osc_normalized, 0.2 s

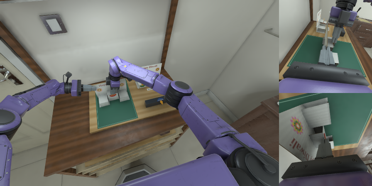R 610 33 105, -1 28 -96, -100 -4 -1, 1. L 649 139 133, 4 -94 -34, -100 -5 0, 0. Base. Head -15 51. Camera 123 -19 666, 61 -16 -78, -26 -97 0

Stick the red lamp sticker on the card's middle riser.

[-0.002, 0.001, 0.000, 0.005, 0.001, 0.009, 0.62, 0.000, 0.000, 0.000, 0.000, 0.000, 0.000, 1.00, 0.000, 0.000, 0.000, 0.000, 0.000]
